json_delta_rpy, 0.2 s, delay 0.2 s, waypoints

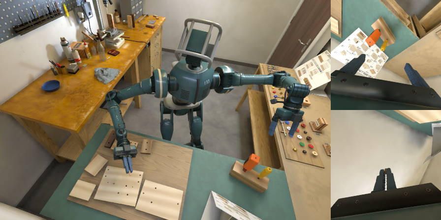R 522 -418 217, 98 19 2, -17 92 -35, 6. L 498 319 355, 44 -13 -89, 3 99 -13, 110. Base. Camera 842 -337 978, -66 14 -74, 16 99 5

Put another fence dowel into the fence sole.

{"right": {"position": {"x": 13.1, "y": 18.2, "z": -5.0}, "rotation": {"roll": -24.1, "pitch": -4.4, "yaw": 13.3}, "grip": 0.00}, "left": {"position": {"x": -0.7, "y": 0.1, "z": -0.7}, "rotation": {"roll": 0.2, "pitch": 0.4, "yaw": 0.0}}, "base": {"forward": -0.1, "left": 0.3, "turn_left": 0.0}}
